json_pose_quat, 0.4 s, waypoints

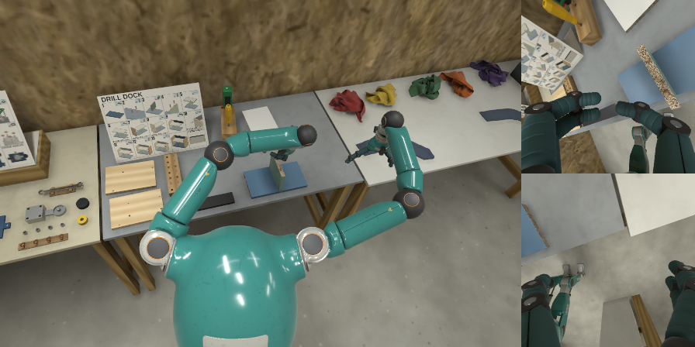R 477 -523 206, 0 2 -100, -1 -100 -2, 126, tips 0 -88 138, 12 87 138, -12 87 139. L 501 -113 228, 35 47 -81, -27 -78 -57, 18, tips 0 18 129, 12 -17 130, -12 -17 130. Base. Camera -329 3 1235, 58 -7 -81, -3 -100 7
{"right": {"position": [0.477, -0.523, 0.206], "rotation": [0.009, -1.000, 0.007, 0.000], "gripper": 0.126, "thumb": [0.000, -0.088, 0.138], "index": [0.012, 0.087, 0.138], "middle": [-0.012, 0.087, 0.139]}, "left": {"position": [0.501, -0.113, 0.228], "rotation": [0.278, -0.933, 0.186, -0.130], "gripper": 0.018, "thumb": [0.000, 0.018, 0.129], "index": [0.012, -0.017, 0.130], "middle": [-0.012, -0.017, 0.130]}, "base": [0.000, 0.000, 0.000]}

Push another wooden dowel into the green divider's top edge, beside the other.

{"right": {"position": [0.477, -0.523, 0.205], "thumb": [0.000, -0.088, 0.137], "index": [0.012, 0.087, 0.139]}, "left": {"position": [0.495, -0.152, 0.219], "rotation": [0.146, -0.986, 0.032, -0.068], "index": [0.012, -0.016, 0.130]}}
